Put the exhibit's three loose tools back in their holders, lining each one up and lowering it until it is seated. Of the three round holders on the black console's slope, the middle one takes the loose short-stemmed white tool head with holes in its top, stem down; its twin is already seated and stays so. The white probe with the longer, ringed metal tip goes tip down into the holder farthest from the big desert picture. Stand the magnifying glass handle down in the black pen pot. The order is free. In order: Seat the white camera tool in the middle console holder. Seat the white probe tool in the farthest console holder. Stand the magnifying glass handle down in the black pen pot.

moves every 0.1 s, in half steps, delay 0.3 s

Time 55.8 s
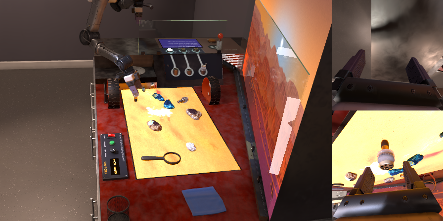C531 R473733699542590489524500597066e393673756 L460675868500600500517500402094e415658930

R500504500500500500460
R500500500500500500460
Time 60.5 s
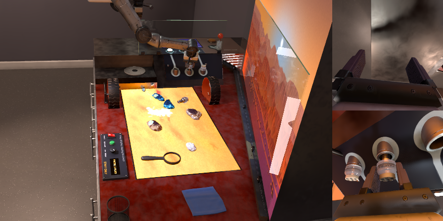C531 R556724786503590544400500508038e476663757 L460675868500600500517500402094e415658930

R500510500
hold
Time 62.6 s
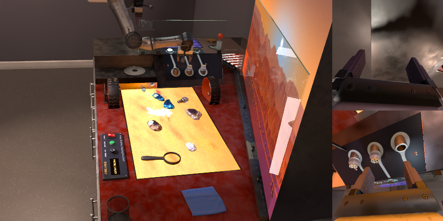C531 R542705767499588547400500497073e463668742 L460675868500600500517500402094e415658930

R456476454504492503500e467476417
R470486470e479484449
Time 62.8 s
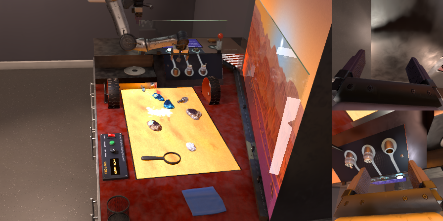C531 R533700758496587549400501491091e455670734 L460675868500600500517500402094e415658930

R486494486502498500500
hold
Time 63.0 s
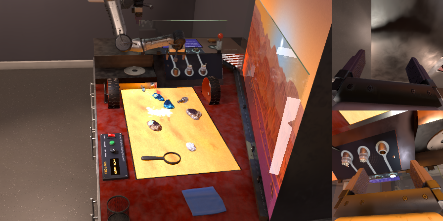C531 R527696752495586550401501488094e449668724 L460675868500600500517500402094e415658930

hold
hold
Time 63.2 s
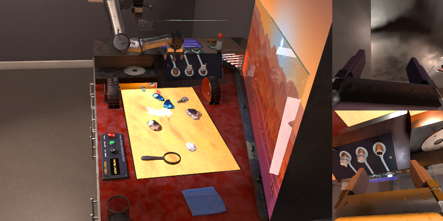C531 R524695749494586550401500487094e447666718 L460675868500600500517500402094e415658930

B500498502
B500494510
B500486521
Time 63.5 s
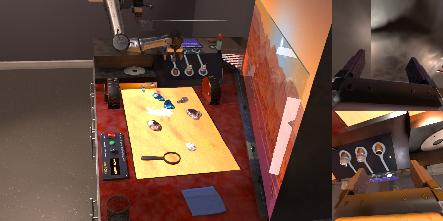C531 R524695749494586551401501486094e446666718 L460675868500600500517500402094e415658930

B500478533
B500471543
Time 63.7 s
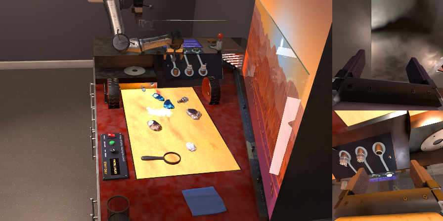C531 R524695749493586551401501486094e446666717 L459675868500600500518500402094e415658930

R500498498 B499465552
B498459560
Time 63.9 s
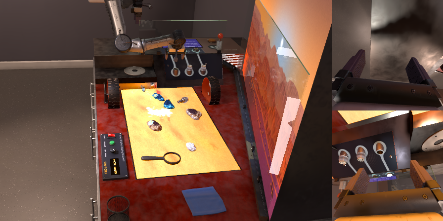C531 R527695751491586551402501482094e450666716 L458675867500600500522500402094e412658928

B495454567
B492449573
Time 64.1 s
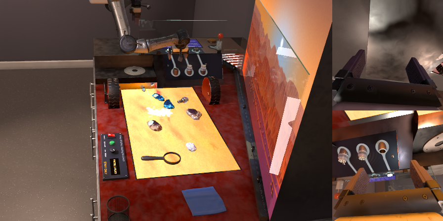C531 R532695753488586550403501475094e457666713 L455675863500600500528500404094e406658922

B489446577
B485446579
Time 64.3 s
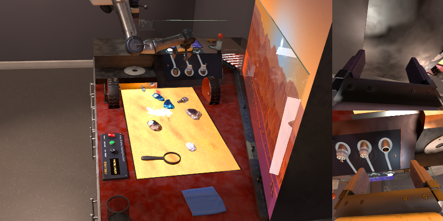C531 R539695756483586549406501466094e466666710 L451675859500600500537500407094e398658913

B482447580
B480448578
